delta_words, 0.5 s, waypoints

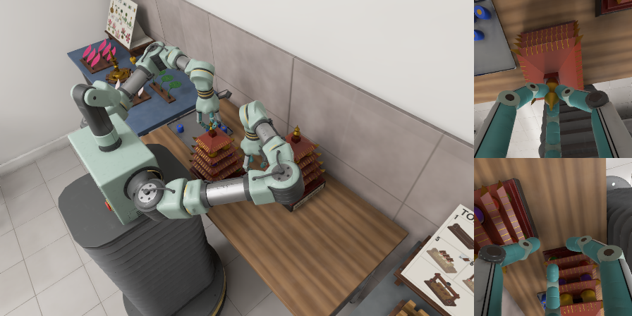R 14 870 767, 0 100 -1, -99 0 10, 41, tips 0 -29 146, 25 14 147, -25 14 147. L -154 823 949, 1 100 0, 84 -1 -54, 11, tips 0 12 147, 13 -8 147, -12 -7 146. Base. Camera 1118, -4 73 68, 100 6 0

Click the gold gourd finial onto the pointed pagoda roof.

R right 0 tipaway 0 close 1t500500500i500500500m500500500 L down 4 tipaway 0 open 5t500503500i503498500m497499500 B500500500
